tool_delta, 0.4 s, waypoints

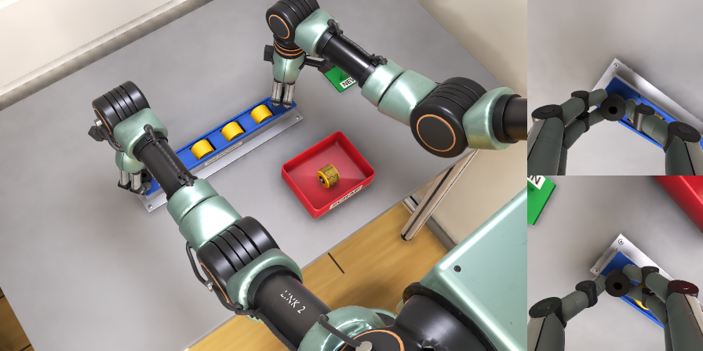R 74 1053 688, 0 100 -1, -21 0 -98, 16, tips 0 -16 144, 12 17 146, -12 18 145. L -194 1053 498, 0 100 0, 37 0 93, 17, tips 0 17 145, 12 -17 146, -12 -17 146. Base. Camera 1127, 3 90 43, 100 -3 0

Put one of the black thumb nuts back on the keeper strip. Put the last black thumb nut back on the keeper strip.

R502502500500499602486t500534479i500470484m500470485 L497499500500500601485t500471485i500522490m500522490 B501500500
